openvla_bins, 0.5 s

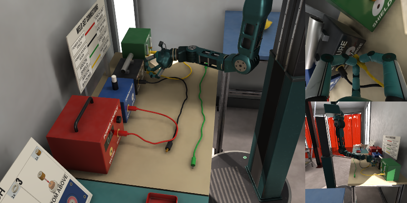R -19 -147 1607, -66 50 56, 73 60 32, 12, tips 0 -7 132, 15 9 137, -15 9 136. Base. Camera 943, -5 -78 -62

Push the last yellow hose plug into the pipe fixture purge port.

128 125 128 124 136 114 0 128 128 128 128 128 128 128 128 128 128 128 128
